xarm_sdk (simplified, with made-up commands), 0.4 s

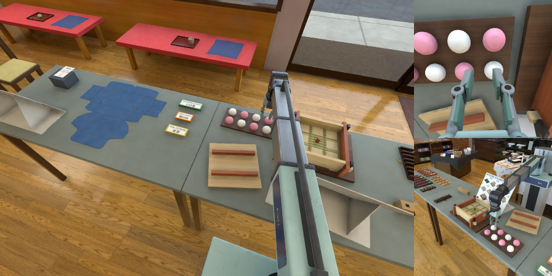R 845 143 101, 0 0 -100, -1 -100 0, 31. Base. Camera 25 195 886, 57 20 -79, 33 -94 0
arm.set_servo_cartesian([844.5, 142.8, 101.2, 180.0, 0.1, -0.5])
arm.set_gripper_position(278)
base.move(0.0, 0.0, 0.0)

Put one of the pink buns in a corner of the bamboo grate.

arm.set_servo_cartesian([884.7, 119.1, 70.7, 179.9, 0.0, -0.5])
arm.set_gripper_position(535)
